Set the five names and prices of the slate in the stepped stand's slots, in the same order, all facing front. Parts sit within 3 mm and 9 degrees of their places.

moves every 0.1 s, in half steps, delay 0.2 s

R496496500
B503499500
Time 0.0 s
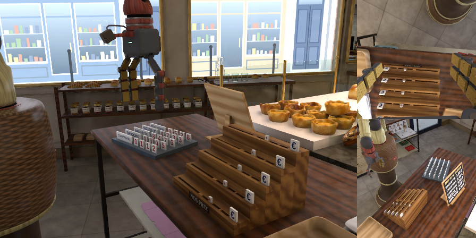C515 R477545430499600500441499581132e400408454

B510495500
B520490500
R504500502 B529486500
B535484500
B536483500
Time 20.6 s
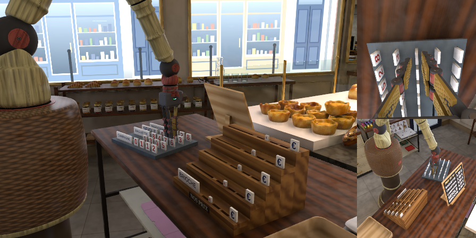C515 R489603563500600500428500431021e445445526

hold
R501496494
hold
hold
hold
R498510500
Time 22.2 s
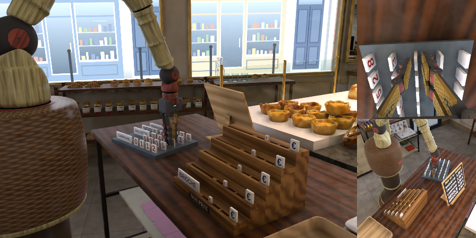C515 R488611562500600500428500431021e447450528

hold
hold
hold
hold
hold
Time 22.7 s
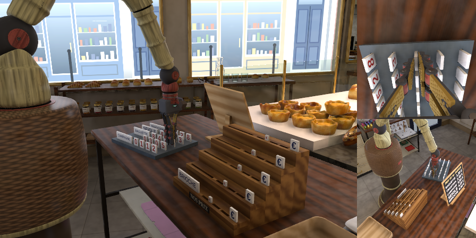C515 R488611563500600500428500431006e447451528

hold
hold
hold
R500488498
R500474498
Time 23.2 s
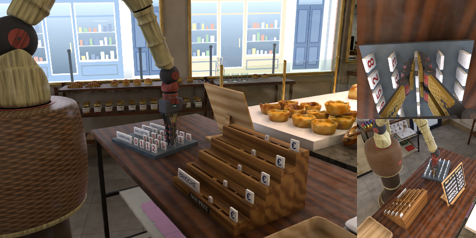C515 R488611563500600500428500431005e447451528

R500450498
R498422496
R502414482
R507428460
R514456431500502502500
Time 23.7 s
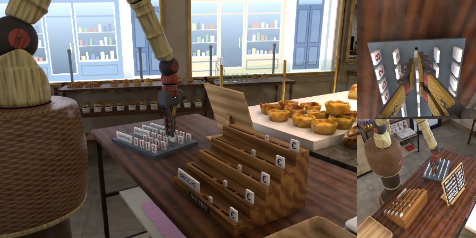C515 R489597562501600500428501431005e442441524

R522476404500506500500
R526486386498506500500
R526490378498506500500
R526488378498508500500
R524490380498508500500
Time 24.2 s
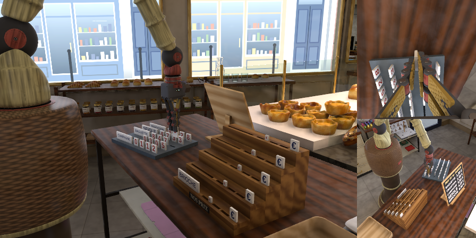C515 R494591539500600501425500434005e444433509

R524490380498508500500
R524490380498508500500
R526490380498508500500
R526490380498510500500
R524492380498510500500
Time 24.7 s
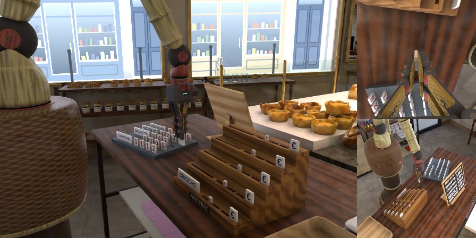C515 R500589509500600501420500439005e448430492

R524496380498508498500
R524500380496508498500
R524504382496508500500
R526506382498508500500
R526506382498508500500
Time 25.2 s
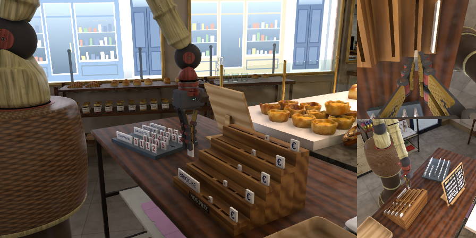C515 R507589479500600501416500446005e451431475

R524508382498508500500
R524508384498506498500
R521520399498506498500
R516540425
R508554456496502500500
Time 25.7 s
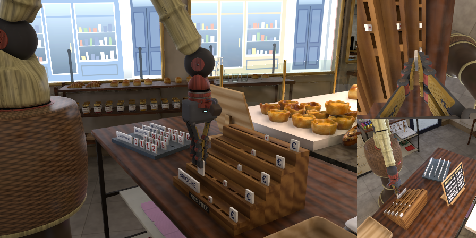C515 R514592450500600502413501451005e455436459

R502548482
R500530498
hold
hold
hold
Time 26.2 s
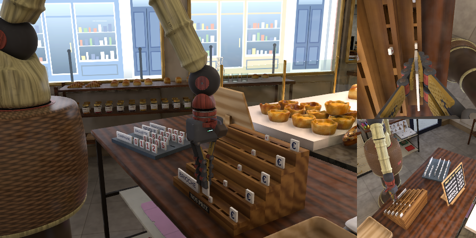C515 R515602445500600500413500452005e461443456

hold
R498498500
hold
hold
R496496502
